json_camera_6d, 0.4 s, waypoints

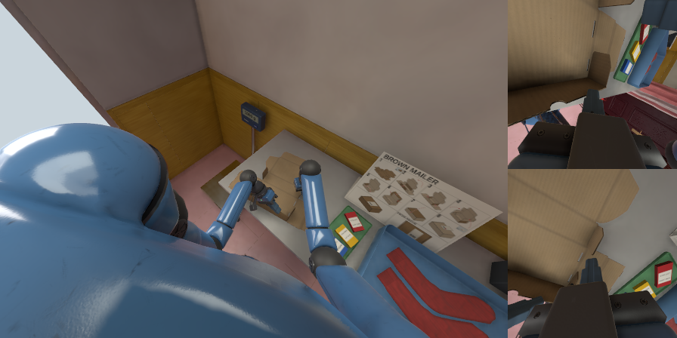R 244 112 840, 13 50 86, 98 -17 -5, 0. L 114 197 810, 62 70 35, 59 -11 -80, 0. Base. Camera 857, 0 -57 -82
{"right": {"position": [0.244, 0.112, 0.840], "rotation": [-0.120, -0.850, 0.513, 0.984, -0.169, -0.050], "gripper": 0.000}, "left": {"position": [0.114, 0.197, 0.810], "rotation": [0.526, -0.702, 0.480, 0.586, -0.110, -0.803], "gripper": 0.000}, "base": [0.000, 0.000, 0.000]}

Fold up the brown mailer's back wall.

{"right": {"position": [0.275, 0.066, 0.875], "rotation": [-0.758, -0.548, 0.354, 0.627, -0.761, 0.164], "gripper": 0.000}, "left": {"position": [0.114, 0.204, 0.820], "rotation": [0.524, -0.696, 0.492, 0.605, -0.103, -0.790], "gripper": 0.000}, "base": [0.000, 0.000, 0.000]}
